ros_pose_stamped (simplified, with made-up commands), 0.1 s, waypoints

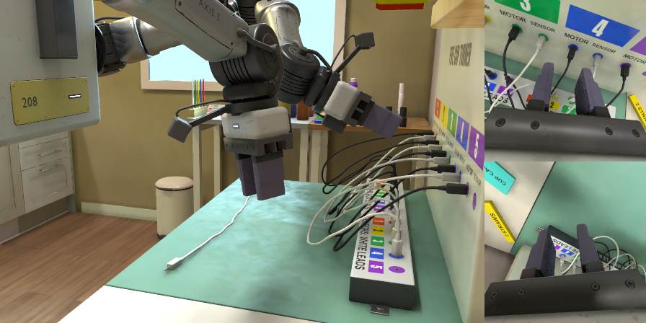R 504 -129 155, 15 -2 -99, -67 73 -12, 30. L 665 55 222, 89 13 -44, 15 -99 1, 30. Base. Camera 634 -706 323, -26 94 -22, 96 27 1
right_pose: {position: {x: 0.5040, y: -0.1294, z: 0.1546}, orientation: {x: -0.365, y: 0.928, z: -0.039, w: 0.068}}
right_gripper: {position: 0.0303}
left_pose: {position: {x: 0.6649, y: 0.0552, z: 0.2221}, orientation: {x: -0.847, y: -0.067, z: -0.527, w: 0.037}}
left_gripper: {position: 0.0303}
base: {forward: 0.0000, left: 0.0000, turn_left: 0.000}

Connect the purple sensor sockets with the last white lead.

right_pose: {position: {x: 0.4649, y: -0.1287, z: 0.1519}, orientation: {x: -0.392, y: 0.917, z: -0.075, w: 0.012}}
left_pose: {position: {x: 0.6337, y: 0.1006, z: 0.2253}, orientation: {x: -0.839, y: -0.129, z: -0.522, w: 0.076}}
base: {forward: -0.0001, left: 0.0000, turn_left: 0.000}
